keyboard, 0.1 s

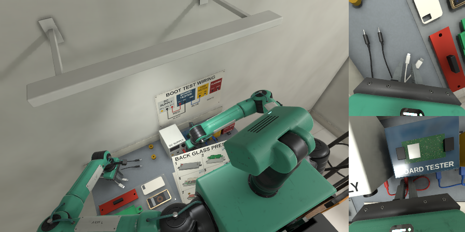R 61 1059 626, -7 98 18, 90 -1 45, 9. L -357 1070 462, 20 98 -3, -17 0 -99, 23. Base. Camera 1108, -4 77 64, 100 5 0

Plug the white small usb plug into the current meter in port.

R> x9 L> d1 f2
